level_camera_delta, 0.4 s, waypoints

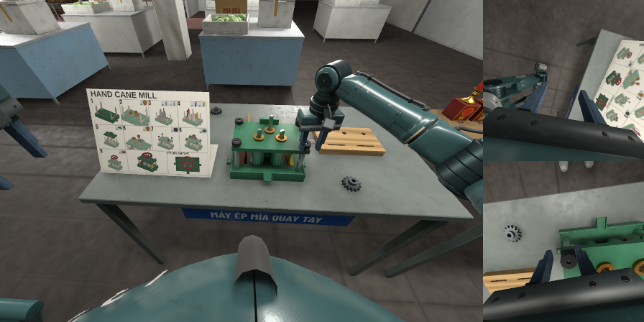R 211 378 432, 1 100 -2, -100 1 -6, 41. L -367 225 208, -1 100 0, 3 0 100, 60. Base. Head 3 46. Camera 1343, 0 72 70, 100 0 0

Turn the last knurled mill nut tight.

R497500532501501500499 L500500501 B500500500
